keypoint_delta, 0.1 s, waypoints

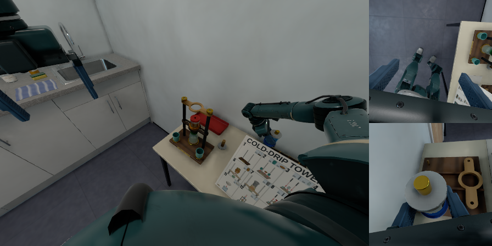R 469 522 407, 69 64 -34, -44 0 -90, 49. L -258 150 212, 0 100 0, 79 0 61, 110. Base. Head -18 45. Camera 664, 0 71 71, 100 0 0

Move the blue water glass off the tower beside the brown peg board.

R515528498496500487495501499 L500500500500500500500500500 B500500500 E495497
